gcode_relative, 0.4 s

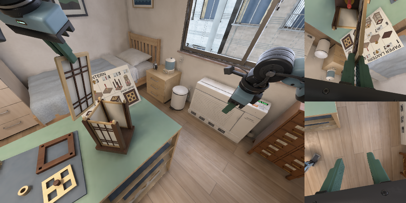R 477 -328 285, 26 -1 -97, 69 -70 19, 44. L 461 218 497, 44 1 -90, 25 96 13, 5. Base. Camera 147 -2 607, 75 -2 -66, -2 -100 0

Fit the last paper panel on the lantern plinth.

T2 G91 G1 X13.2 Y-65.3 Z-8.7 A-8.4 B-5.8 C3.9 S0.0
